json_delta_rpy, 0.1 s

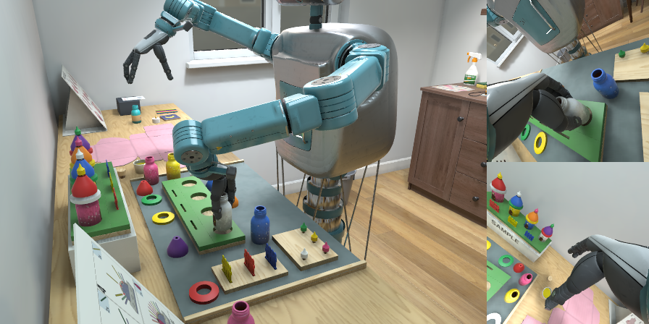R 554 -134 336, 0 0 -100, 100 0 0, 96, tips 15 -12 123, 21 106 124, 4 106 125. L 489 277 90, -1 0 -100, 69 72 0, 37, tips 15 -20 124, 21 -72 125, 4 -72 125. Base. Camera 753 1012 520, -37 -85 -37, -92 40 -1

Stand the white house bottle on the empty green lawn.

{"left": {"position": {"x": 0.1, "y": 0.0, "z": -2.1}, "grip": 0.22}}
